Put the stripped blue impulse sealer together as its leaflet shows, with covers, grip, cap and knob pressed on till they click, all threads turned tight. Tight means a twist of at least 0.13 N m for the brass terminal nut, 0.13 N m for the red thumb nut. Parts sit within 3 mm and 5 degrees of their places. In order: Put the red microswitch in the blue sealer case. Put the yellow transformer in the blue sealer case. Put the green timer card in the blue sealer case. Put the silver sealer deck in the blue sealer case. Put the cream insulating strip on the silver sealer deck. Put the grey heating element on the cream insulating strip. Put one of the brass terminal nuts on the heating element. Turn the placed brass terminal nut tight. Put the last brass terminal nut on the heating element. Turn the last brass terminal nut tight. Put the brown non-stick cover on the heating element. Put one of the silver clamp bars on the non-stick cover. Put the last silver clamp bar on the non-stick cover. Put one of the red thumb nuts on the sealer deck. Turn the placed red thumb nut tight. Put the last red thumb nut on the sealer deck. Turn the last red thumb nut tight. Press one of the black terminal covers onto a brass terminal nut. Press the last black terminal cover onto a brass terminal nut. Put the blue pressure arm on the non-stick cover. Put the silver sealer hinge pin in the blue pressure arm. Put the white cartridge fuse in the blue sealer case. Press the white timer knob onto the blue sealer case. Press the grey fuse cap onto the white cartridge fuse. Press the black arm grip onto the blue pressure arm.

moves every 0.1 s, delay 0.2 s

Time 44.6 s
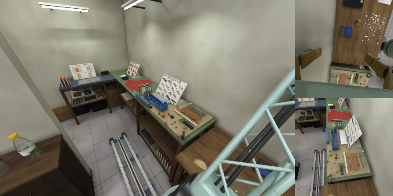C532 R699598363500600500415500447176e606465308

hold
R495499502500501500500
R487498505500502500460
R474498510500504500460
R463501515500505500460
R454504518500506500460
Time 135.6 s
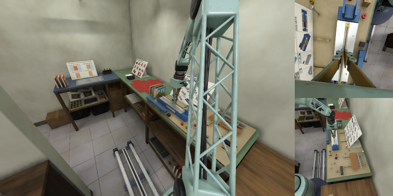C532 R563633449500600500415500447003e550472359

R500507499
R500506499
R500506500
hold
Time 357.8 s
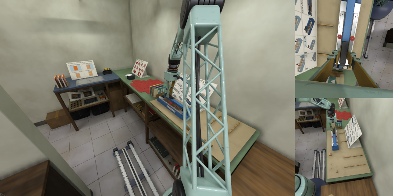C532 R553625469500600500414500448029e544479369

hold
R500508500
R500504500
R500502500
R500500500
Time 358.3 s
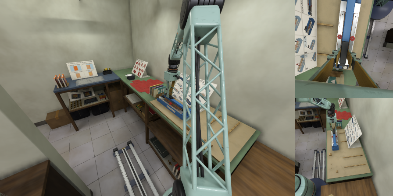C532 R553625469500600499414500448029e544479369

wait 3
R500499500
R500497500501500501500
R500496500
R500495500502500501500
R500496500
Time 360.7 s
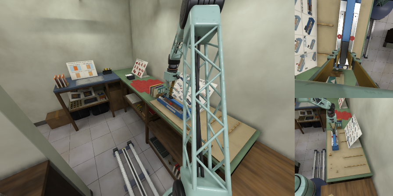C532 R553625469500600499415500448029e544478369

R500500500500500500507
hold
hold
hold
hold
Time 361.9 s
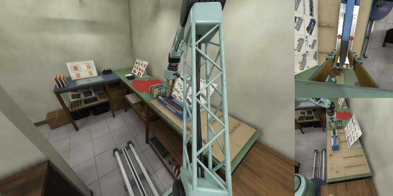C532 R553621468500600499415500448036e544477367

R489448493
R486455492
R485465492
R487481493499500500500
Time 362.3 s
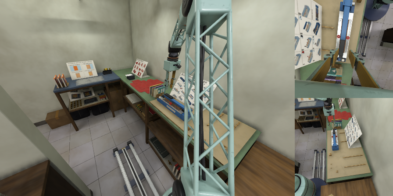C532 R549598466500600500415501448054e542470358

R491493494
R495502497
R498504499
hold
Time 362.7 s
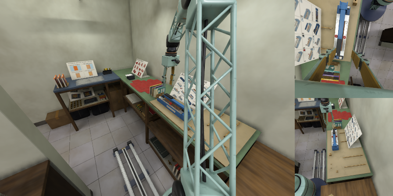C532 R545591463501600500415501448070e539466352

hold
hold
hold
hold
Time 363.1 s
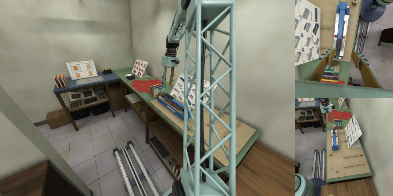C532 R544592463500600500415500448070e539467353

hold
hold
hold
hold
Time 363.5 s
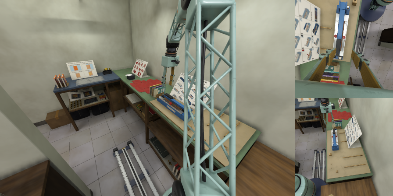C532 R544592463500600500415500448070e539467353

hold
hold
hold
hold
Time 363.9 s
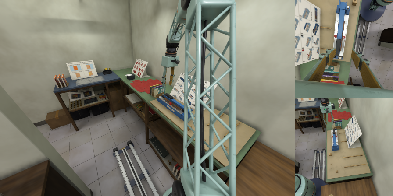C532 R544592463500600500415500448070e539467353

done
